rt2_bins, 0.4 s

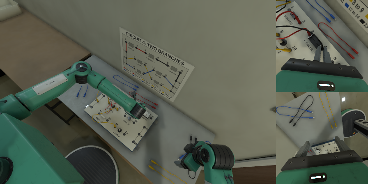R 474 -427 254, 3 17 -99, -99 17 0, 90. L 610 -44 65, 42 40 -81, 67 -74 -2, 10. Base. Camera 262 -276 898, 45 28 -84, 61 -79 6

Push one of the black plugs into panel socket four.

0 128 128 128 128 128 128 45 128 128 120 130 126 128 255 128 128 128
